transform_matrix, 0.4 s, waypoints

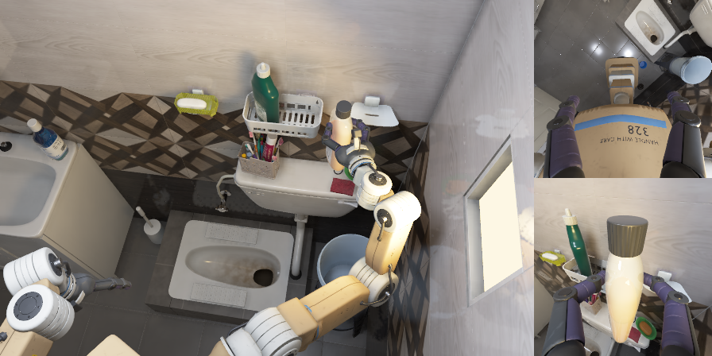R 342 -732 1415, 88 -38 -28, -40 -92 0, 42, tips 0 -28 146, 0 30 146. L 283 -26 1465, 0 0 -100, 0 -100 0, 126, tips 0 75 146, 0 -74 147. Camera -115 -240 2379, 41 -23 -88, -58 -81 -6
right matrix: 0.256 -0.397 0.881 0.342 -0.115 -0.918 -0.380 -0.732 0.960 -0.004 -0.280 1.415; gripper: 0.042; thumb: 0.000 -0.028 0.146; index: 0.000 0.030 0.146
left matrix: 1.000 0.001 -0.003 0.283 0.001 -1.000 0.002 -0.026 -0.003 -0.002 -1.000 1.465; gripper: 0.126; thumb: 0.000 0.075 0.146; index: 0.000 -0.074 0.147

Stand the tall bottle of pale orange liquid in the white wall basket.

right matrix: 0.261 -0.289 0.921 0.381 -0.083 -0.957 -0.277 -0.733 0.962 -0.004 -0.274 1.494; gripper: 0.027; thumb: 0.000 0.002 0.134; index: 0.000 -0.014 0.126
left matrix: 1.000 0.000 -0.003 0.283 0.000 -1.000 0.002 -0.025 -0.003 -0.002 -1.000 1.465
